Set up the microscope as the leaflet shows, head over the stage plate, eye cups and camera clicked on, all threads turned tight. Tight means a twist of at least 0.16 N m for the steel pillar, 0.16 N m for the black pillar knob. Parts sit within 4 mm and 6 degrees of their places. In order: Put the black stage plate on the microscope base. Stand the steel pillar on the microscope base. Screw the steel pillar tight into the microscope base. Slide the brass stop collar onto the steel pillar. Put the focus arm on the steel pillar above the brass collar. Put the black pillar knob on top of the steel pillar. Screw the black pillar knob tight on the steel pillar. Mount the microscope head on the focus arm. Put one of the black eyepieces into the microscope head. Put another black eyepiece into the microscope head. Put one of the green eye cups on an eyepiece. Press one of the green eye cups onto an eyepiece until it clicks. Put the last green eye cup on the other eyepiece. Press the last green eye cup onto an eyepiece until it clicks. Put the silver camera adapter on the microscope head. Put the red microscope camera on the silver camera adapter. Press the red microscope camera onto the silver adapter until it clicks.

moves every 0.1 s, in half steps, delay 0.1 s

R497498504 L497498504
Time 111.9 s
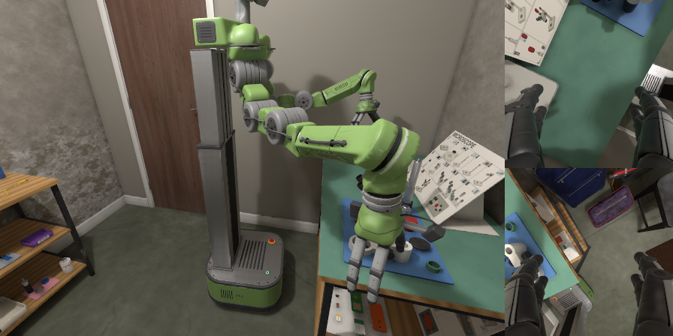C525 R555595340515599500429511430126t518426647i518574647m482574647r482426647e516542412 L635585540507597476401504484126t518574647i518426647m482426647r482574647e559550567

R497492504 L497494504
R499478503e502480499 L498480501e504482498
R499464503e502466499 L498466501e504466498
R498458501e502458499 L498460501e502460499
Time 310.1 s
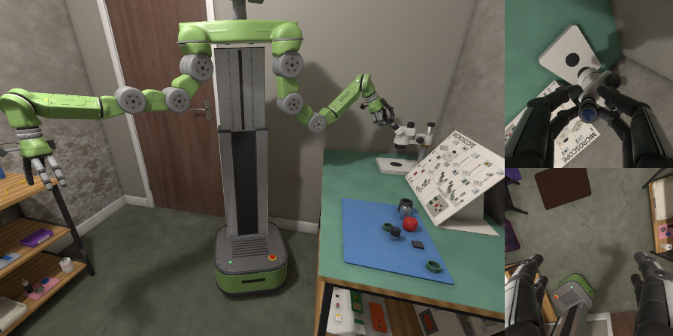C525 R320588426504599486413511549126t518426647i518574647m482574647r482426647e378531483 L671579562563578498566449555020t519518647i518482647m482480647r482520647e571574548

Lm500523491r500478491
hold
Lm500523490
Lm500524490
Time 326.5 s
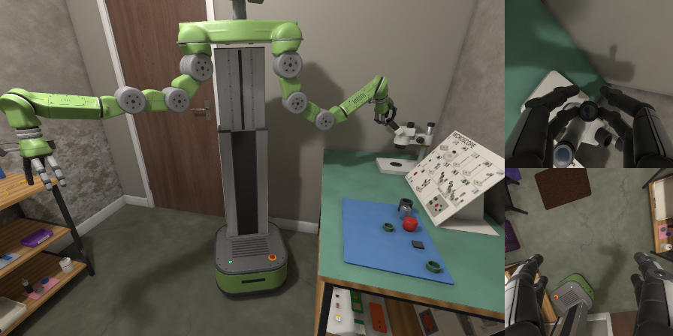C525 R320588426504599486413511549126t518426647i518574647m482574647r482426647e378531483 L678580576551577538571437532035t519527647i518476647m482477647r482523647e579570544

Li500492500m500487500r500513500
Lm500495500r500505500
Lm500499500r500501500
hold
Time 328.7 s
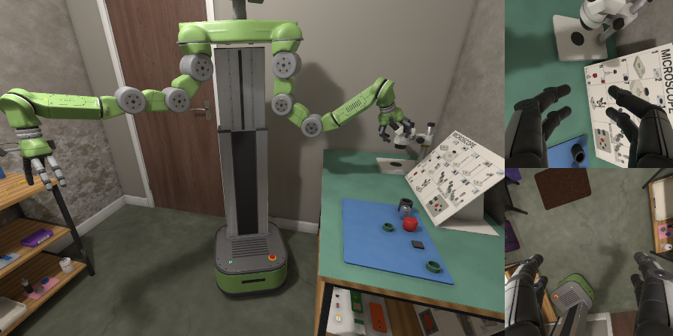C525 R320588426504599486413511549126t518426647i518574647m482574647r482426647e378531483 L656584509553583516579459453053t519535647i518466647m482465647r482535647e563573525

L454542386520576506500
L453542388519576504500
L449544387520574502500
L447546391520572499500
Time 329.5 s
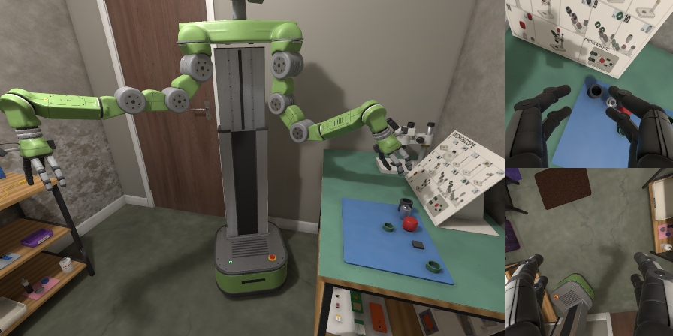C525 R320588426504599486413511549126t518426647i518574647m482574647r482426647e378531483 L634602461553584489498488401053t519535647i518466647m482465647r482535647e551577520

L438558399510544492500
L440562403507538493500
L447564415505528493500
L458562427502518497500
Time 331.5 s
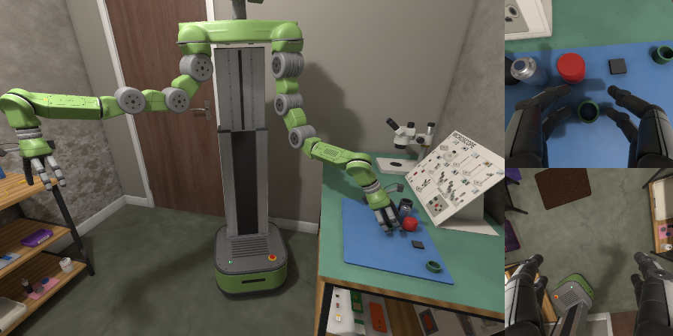C525 R320588426504599486413511549126t518426647i518574647m482574647r482426647e378531483 L618638426552582476457500410051t519534647i518467647m482466647r482534647e549580509

hold
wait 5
Lt500494500i500506500m500506500r500494500
Lt500489500i500512500m500512500r500488500
Lt500488500i500513500m500512500r500488500
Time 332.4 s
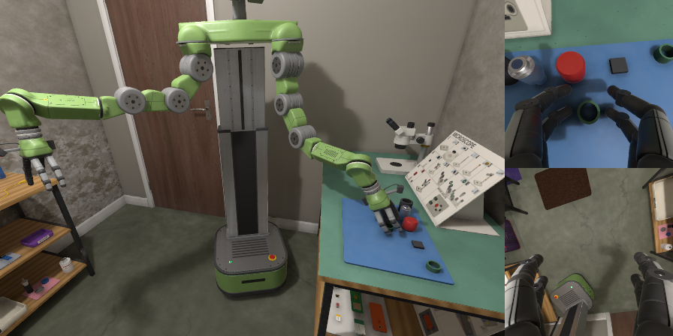C525 R320588426504599486413511549126t518426647i518574647m482574647r482426647e378531483 L618639426552582475457500410049t519533647i518468647m482467647r482533647e549580509

Lt500496499i500507498m500507498r500494498
Lt500485495i500522492m500522492r500478492
Lt500476489i500534482m500536482r500464482
Lt500473487i500536479m500542477r500458477
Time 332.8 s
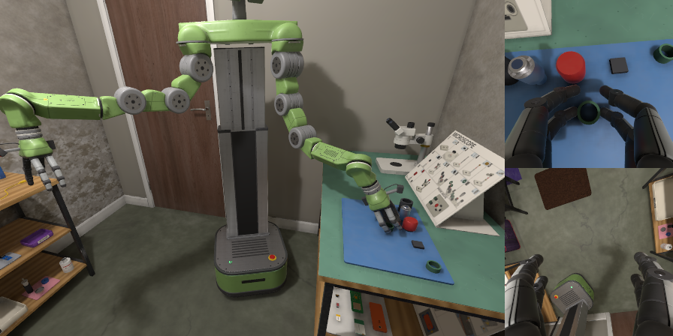C525 R320588426504599486413511549126t518426647i518574647m482574647r482426647e378531483 L618639426552582475457500410021t519520645i518483645m482477646r482523646e549580509

Lt500488494i500517490m500537481r500463481
Lt500495498i500507497m500530487r500471487
L502496501t500502501i500498502m500520493r500480493
L501478503t500508503i500489505m500511497r500490497
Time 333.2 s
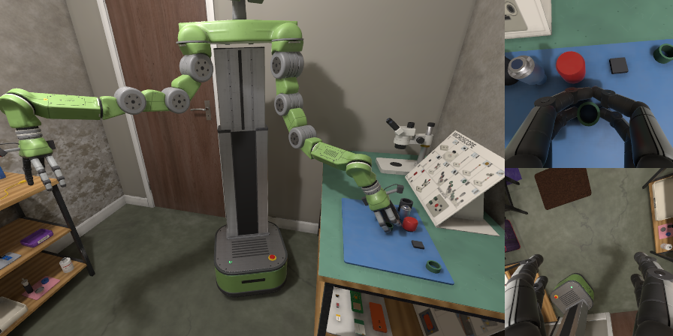C525 R320588426504599486413511549126t518426647i518574647m482574647r482426647e378531483 L618639426552582475457500410000t519509641i518498639m482478646r482522645e549580509

L503458509500498500500t500511505i500482507m500503501r500497501
L508440527499494502500i500484506m500504501r500496501
L515428552498490503500m500505500r500494501
L522422578494482505500i500497501m500507499
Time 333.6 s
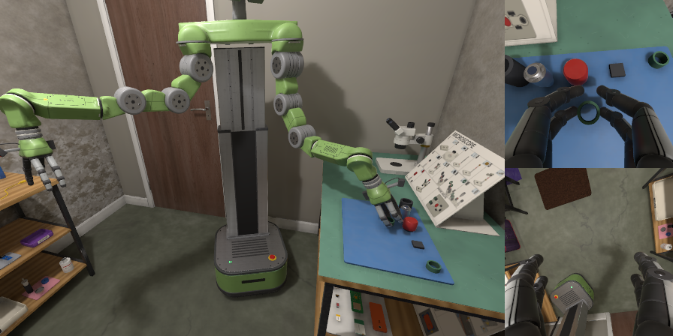C525 R320588426504599486413511549126t518426647i518574647m482574647r482426647e378531483 L619631428552582476459499409020t519519646i518483645m482476647r482524647e548580510

L528420594490472508500m500508499r500493499
L531424606488460511500t500499500m500508498r500492498
L533428610487450513500m500509498r500491498e500500529
L535436611484442513500m500510497r500490497e504498522
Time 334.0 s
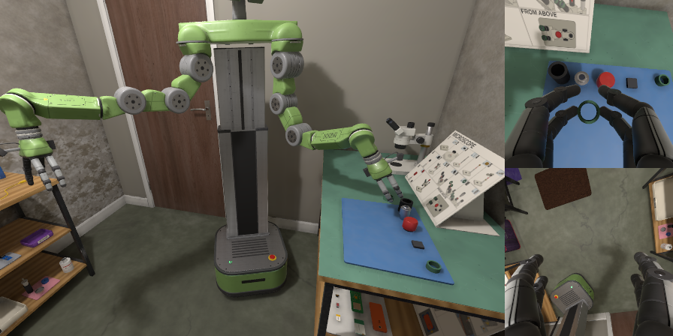C525 R320588426504599486413511549126t518426647i518574647m482574647r482426647e378531483 L624615445552583479476491403024t519520647i518480646m482477648r482524648e547580519

L535438611481434514500r500489497e509494516
L534440616479428512500m500511497r500489496e511490512
L536442617479424510500m500511496r500488496
L536444617478420507500m500512496r500488496
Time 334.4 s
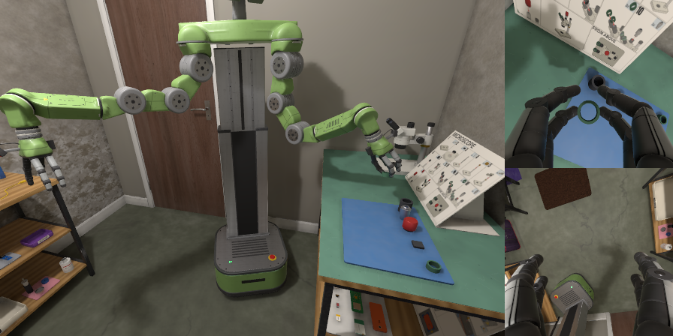C525 R320588426504599486413511549126t518426647i518574647m482574647r482426647e378531483 L630602468551585490520477405023t519519647i518480646m482477648r482523648e548580524

L538444618478416504500m500513496r500487496
L538448618478414500500m500514495
L539450619478414497500r500486495
L539452619477416494500m500515495
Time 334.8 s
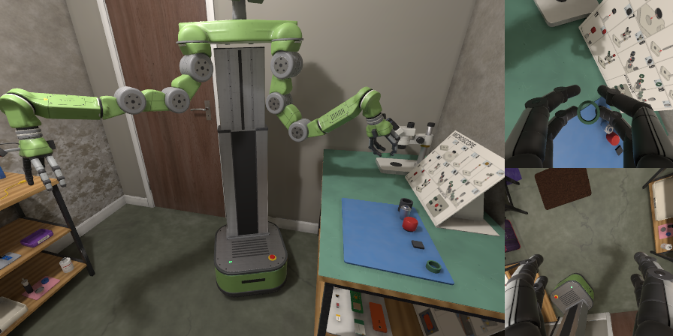C525 R320588426504599486413511549126t518426647i518574647m482574647r482426647e378531483 L637591492550586504568464436023t519519647i518480646m482477648r482523648e551577526

L541452620480420491500m500515495r500485495
L540454622481424489500m500516495r500485495
L542456623482428488500r500484494
L544460623483434486500m500517494
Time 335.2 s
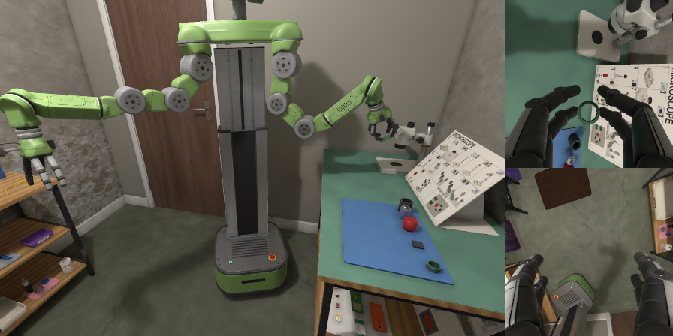C525 R320588426504599486413511549126t518426647i518574647m482574647r482426647e378531483 L645581517549585518587453488023t519519647i518480646m482477647r482523647e558574528

L544462623486440485500m500518494r500483494
L546466624490450486500
L547472622492458487500m500519493r500482494
L549482612494470491500m500520493
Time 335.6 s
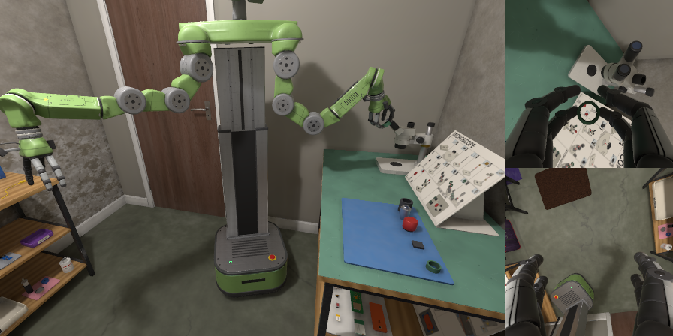C525 R320588426504599486413511549126t518426647i518574647m482574647r482426647e378531483 L654573542547583529579446529023t519519647i518480646m482477647r482522647e567571533

L548494596496480492500r500481494
L541508567499490494500m500521493
L533518540499494497500r500480493
L520516516m500522492r500479493
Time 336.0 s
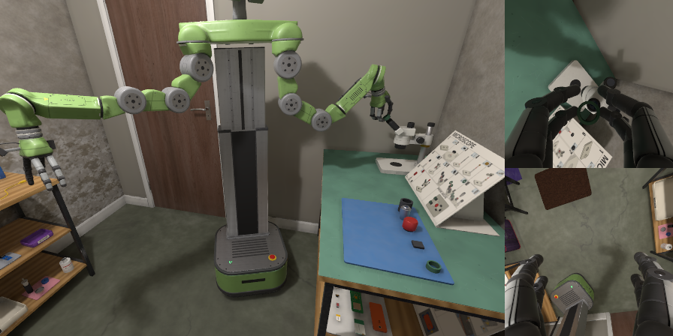C525 R320588426504599486413511549126t518426647i518574647m482574647r482426647e378531483 L663571561546582533570443543023t519519647i518480646m482477647r482522647e575569539

hold
L501500503m500523492r500478493
hold
Lm500524491r500477492
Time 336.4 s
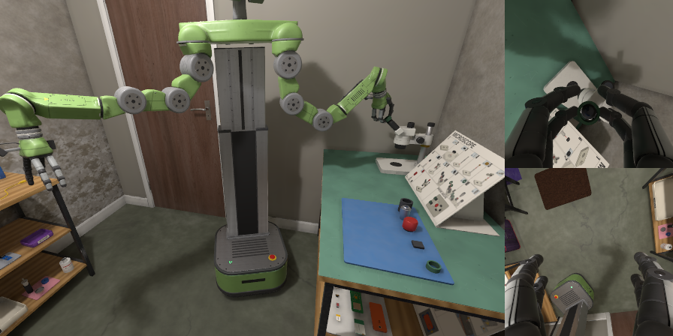C525 R320588426504599486413511549126t518426647i518574647m482574647r482426647e378531483 L666573563546582534569443544023t519519647i518480646m482477647r482522647e576569540

Lm500524491
L501502503m500525491r500476491
L501502503r500475491
Lm500526490
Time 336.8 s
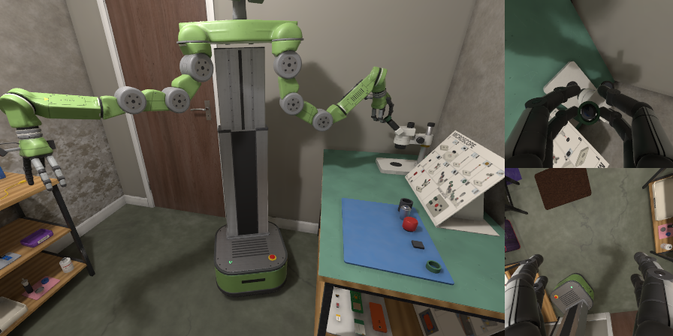C525 R320588426504599486413511549126t518426647i518574647m482574647r482426647e378531483 L665573563546582534569443544023t519519647i518480646m482478647r482523647e576569540

Lr500474491
Lr500474490
Lm500527490r500473490
L503504502m500527489
L509510501m500528489r500472489
L513512499
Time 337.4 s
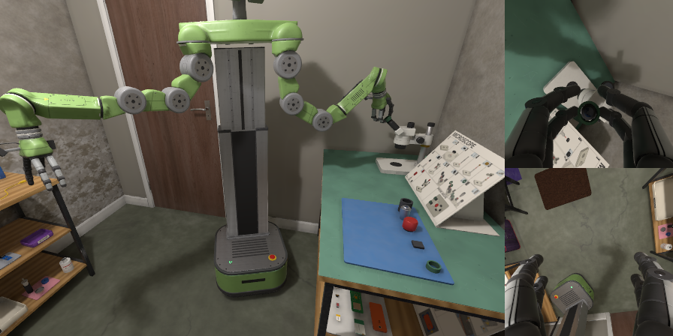C525 R320588426504599486413511549126t518426647i518574647m482574647r482426647e378531483 L666574563546582534569443544023t519519647i518480646m482478647r482522647e576569540

L511510498
L507506500m500529488r500471488
L506504502
L505504503m500530488r500470488
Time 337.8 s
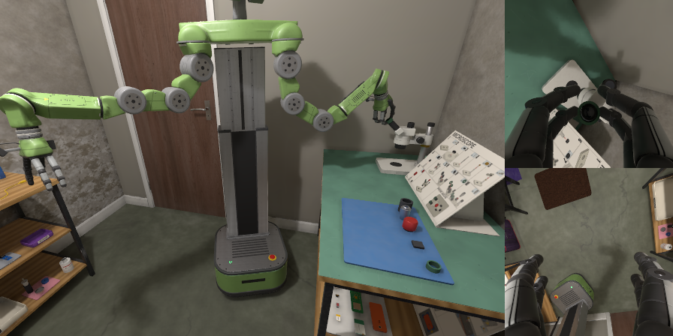C525 R320588426504599486413511549126t518426647i518574647m482574647r482426647e378531483 L668576562546582534569443544023t519519647i518480646m482478647r482522647e577570539

L506506502m500530487r500470487
L507508500r500469487
L508510498m500531487
L508508498r500469486
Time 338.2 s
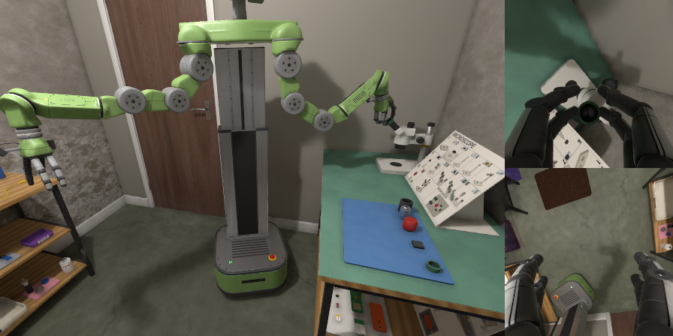C525 R320588426504599486413511549126t518426647i518574647m482574647r482426647e378531483 L669577562546582534569443544023t519519647i518480646m482478647r482522647e578570539

Lm500532486r500468486
hold
Lr500468486
Lm500533485
Lt499512500i500489500m500488500r500512500
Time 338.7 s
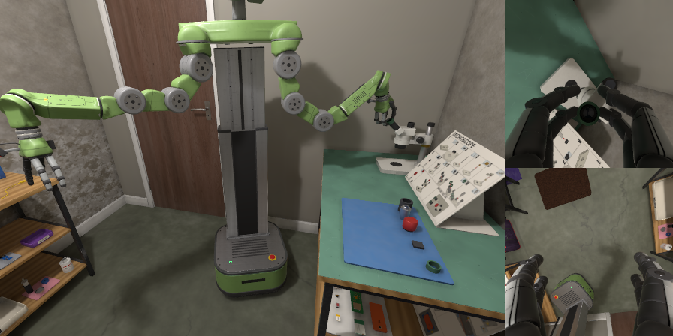C525 R320588426504599486413511549126t518426647i518574647m482574647r482426647e378531483 L670577562546582534569443544023t519519647i518480646m482478647r482522647e578570539

hold
Lt500509500m500487500r500513500
Lm500491500r500509500
Lm500499500r500501500
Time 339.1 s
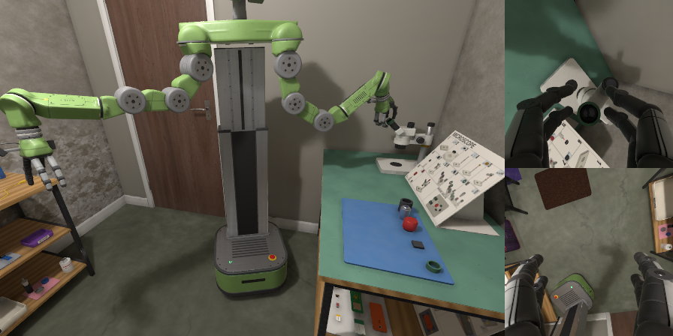C525 R320588426504599486413511549126t518426647i518574647m482574647r482426647e378531483 L670578562546582534569443544044t518531647i518470647m482468647r482532647e578570539

Lm500503500r500497500
hold
hold
hold
hold
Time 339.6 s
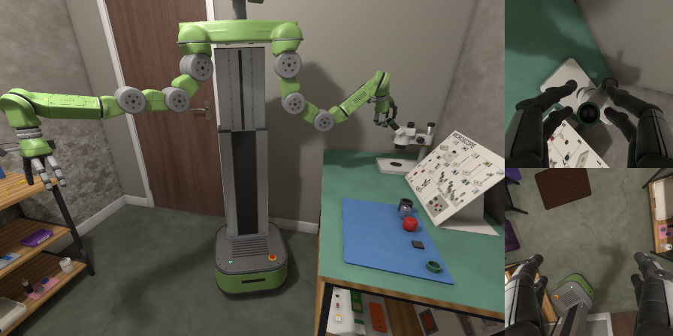C525 R320588426504599486413511549126t518426647i518574647m482574647r482426647e378531483 L670578562546582534569443544046t519531647i518469646m482468647r482532647e578570539

L495494504
L487486505
L480480508
L479480510
L485486507
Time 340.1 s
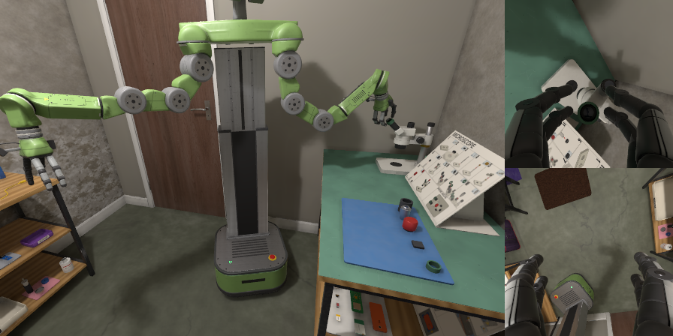C525 R320588426504599486413511549126t518426647i518574647m482574647r482426647e378531483 L668576562546582534569443544046t519531647i518469646m482468647r482532647e577570539

hold
hold
hold
Lt500491500i500510500m500509500r500491500
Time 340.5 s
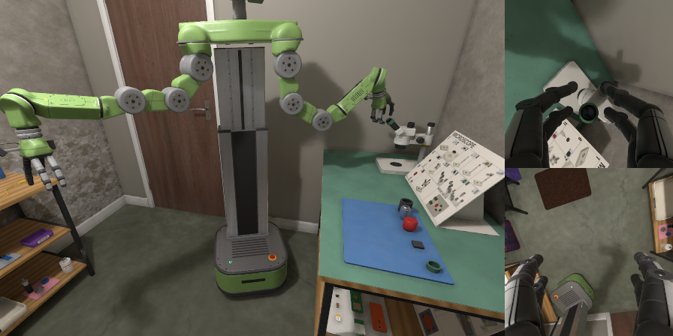C525 R320588426504599486413511549126t518426647i518574647m482574647r482426647e378531483 L666573563546582534569443544046t519531647i518469646m482468647r482532647e576569540

Lt500485500i500512501m500513500r500487500
Li500512500m500513500r500487500
Li500508500m500509500r500491500
L501500503
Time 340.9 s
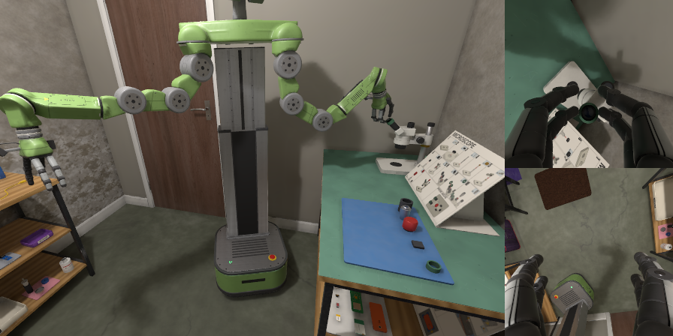C525 R320588426504599486413511549126t518426647i518574647m482574647r482426647e378531483 L666574563546582534569443544026t519520647i518478647m482477647r482523647e576569540

hold
hold
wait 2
L504502501
L508504496
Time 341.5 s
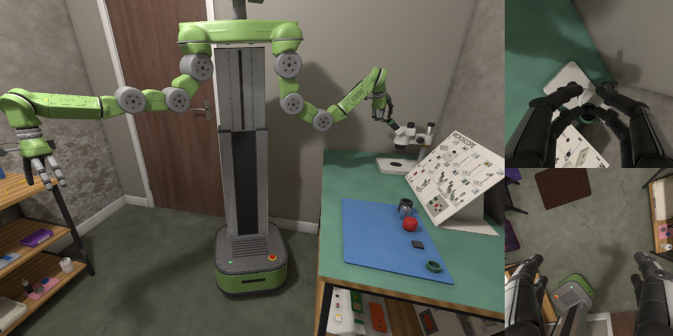C525 R320588426504599486413511549126t518426647i518574647m482574647r482426647e378531483 L666574563546582534569443544016t519516647i518484647m482484647r482516647e576569540

L511506495
L510508500
L513512502
L515516503500500500500m500501499r500501500
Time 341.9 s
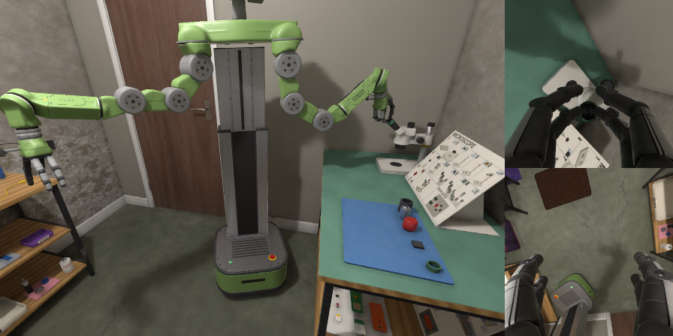C525 R320588426504599486413511549126t518426647i518574647m482574647r482426647e378531483 L667574562546582534569443544016t519516647i518484647m482483647r482516647e577569539

L518518502r500502500
L519520504m500503499r500504500
Lm500505499r500505501
Lm500506501r500507503
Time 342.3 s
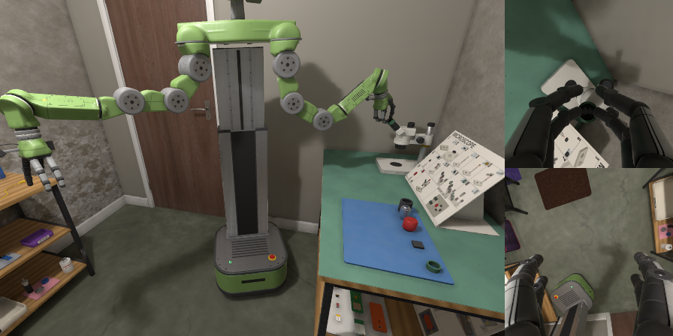C525 R319589426504599486413511549126t518426647i518574647m482574647r482426647e378531483 L668574562547582534569442544016t519516647i518484647m482482645r482515645e578569539

hold
hold
hold
L509512501
L502506501
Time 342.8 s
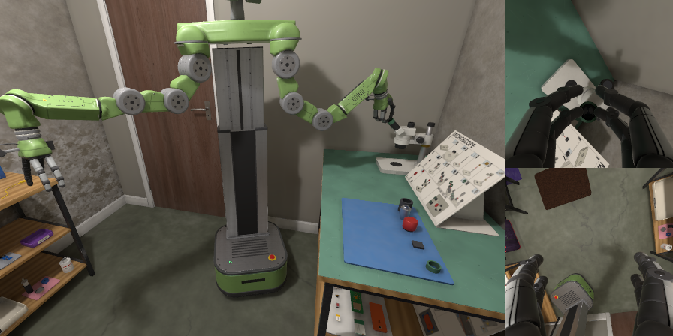C525 R319588426504599486413511549126t518426647i518574647m482574647r482426647e378531483 L668574562547582533569443544016t519516647i518484647m482484646r482516646e578569540

L496498502
L491492503m500497500r500499501
L491492503m500495500r500497500
Lm500496500r500496499
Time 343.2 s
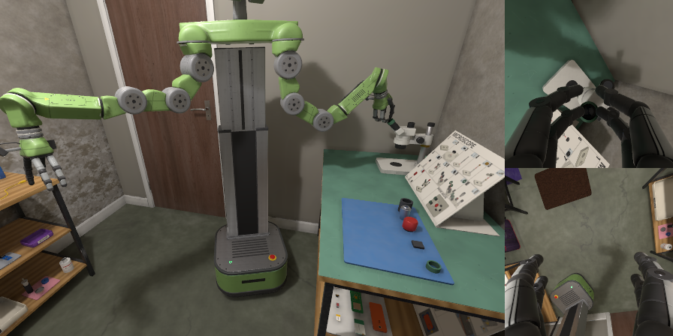C525 R321588426504599486413510549126t518426647i518574647m482574647r482426647e378531483 L667574562546582534569443544016t519516647i518484647m482486647r482519648e577569539

Lm500499500r500499499
L499498504m500501500
hold
L504502501
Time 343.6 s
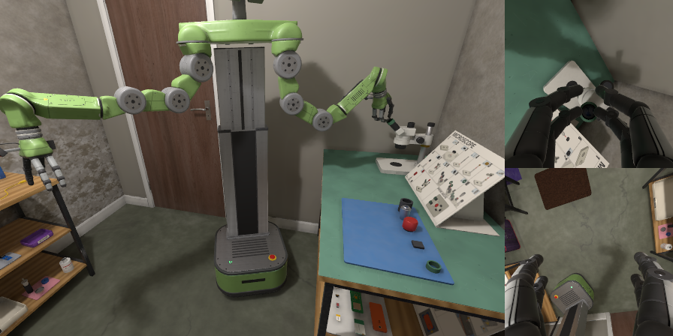C525 R320588426504599486413511549126t518426647i518574647m482574647r482426647e378531483 L666573562546582534569443544016t519516647i518484647m482483647r482516647e577569539

L508506498
L511508498
L512510501
L512510503
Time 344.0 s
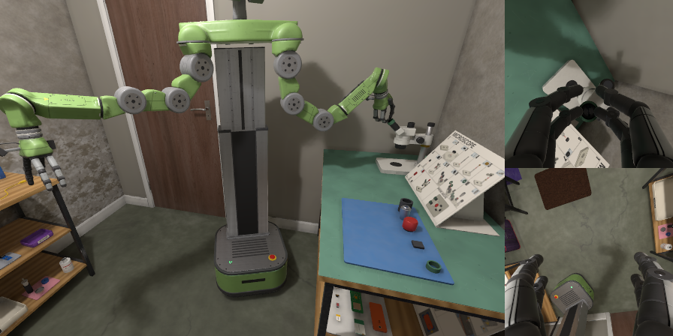C525 R320588426504599486413511549126t518426647i518574647m482574647r482426647e378531483 L667574562546582534569443544016t519516647i518484647m482483647r482516647e577569539

L514514505m500501500
L517518504m500502500r500502501
L518520502m500504501r500503502
L518520502m500505501r500505503
